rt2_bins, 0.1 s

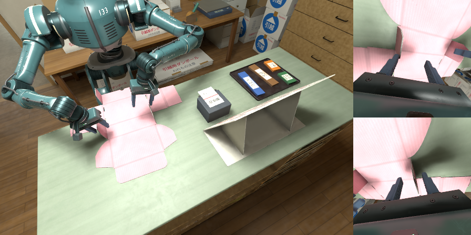R 485 -105 60, -17 22 -96, -1 -98 -22, 51. L 444 103 95, 1 -29 -96, 2 -96 29, 69. Base. Camera 1021 106 695, -58 16 -80, 33 94 -6

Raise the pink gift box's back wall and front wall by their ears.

0 133 126 125 119 145 130 162 115 132 129 141 115 130 152 128 128 128
